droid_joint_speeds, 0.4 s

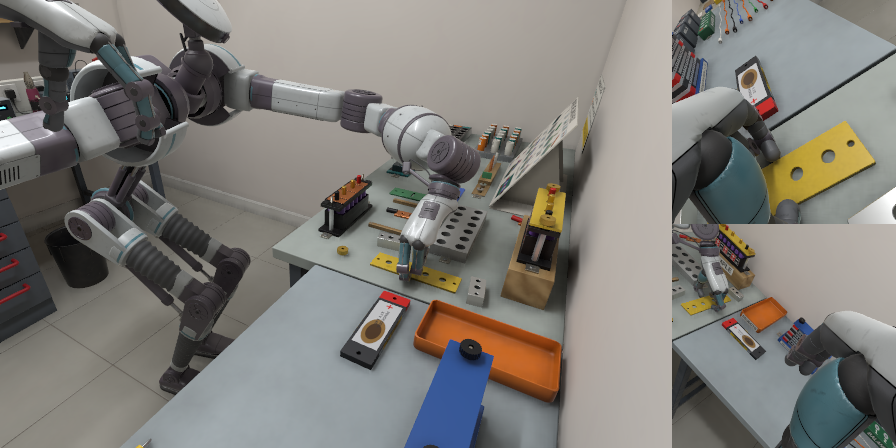R joints 147 111 -54 126 -72 102 -162, 341 -542 1161, 1 0 -100, 100 1 1, 119, tips 21 -14 152, 30 130 154, 6 130 155. L joints 121 3 -86 64 112 -66 -53, 773 -268 803, 0 0 -100, 30 95 0, 28, tips 24 -25 135, 25 -92 136, 9 -54 87. Torso joints 269. Base. Camera 733 -971 1296, -16 86 -49, 98 20 2

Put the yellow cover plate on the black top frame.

[0.00, 0.01, 0.00, 0.00, 0.00, 0.00, 0.00, 0.00, 0.000, 0.000, 0.000, 0.000, 0.000, 0.000, 0.000, 0.000, 0.000, 0.11, 0.01, 0.02, 0.02, 0.07, -0.06, 0.05, 0.89, -0.001, -0.003, -0.006, 0.000, 0.003, 0.000, 0.000, -0.001, -0.013, 0.002, 0.000, 0.000, 0.000]
